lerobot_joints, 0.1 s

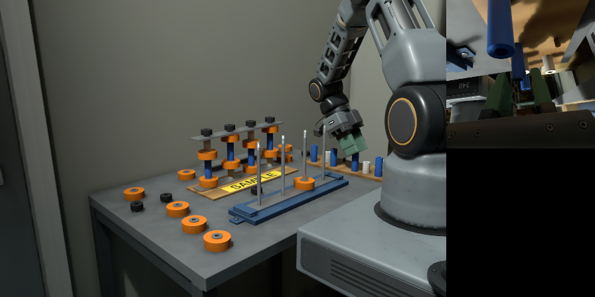R joints 33 32 107 -18 71 -22, 333 -243 929, -54 0 -84, 0 -100 0, 29. Torso joints 506. Base. Camera -170 634 1182, 75 -62 -25, -64 -77 -3
{"j1.pos": 33.0, "j2.pos": 32.0, "j3.pos": 106.5, "j4.pos": -18.1, "j5.pos": 70.6, "j6.pos": -22.5, "grip.pos": 31, "t1.pos": 506.0, "forward.pos": 0.0, "left.pos": 0.0, "turn_left.pos": 0.0}

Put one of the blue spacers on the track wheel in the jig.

{"j1.pos": 33.0, "j2.pos": 34.0, "j3.pos": 106.7, "j4.pos": -18.3, "j5.pos": 68.5, "j6.pos": -21.8, "grip.pos": 31, "t1.pos": 506.0, "forward.pos": 0.0, "left.pos": 0.0, "turn_left.pos": 0.0}
